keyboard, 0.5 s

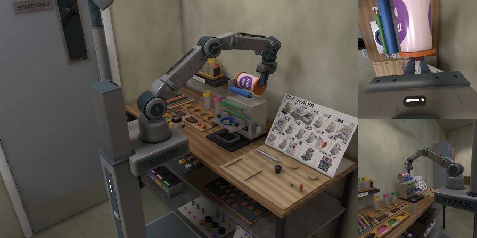R 412 694 1726, -12 98 17, 82 0 57, 13. Base. Camera 1785, -3 46 89, 100 7 0

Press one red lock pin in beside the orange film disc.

> f8 x13
